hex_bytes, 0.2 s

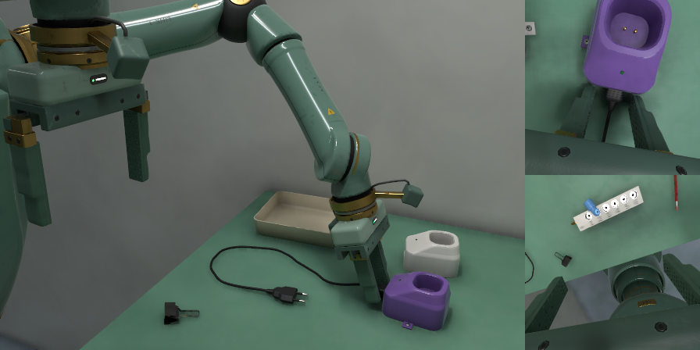R -160 196 458, 0 100 0, -53 0 -85, 110. L 179 450 679, 30 94 -16, -48 0 -88, 40. Camera 475, 0 37 93, 100 -1 0

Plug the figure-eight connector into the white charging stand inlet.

8008008008008008000007F5806816800800800A2D
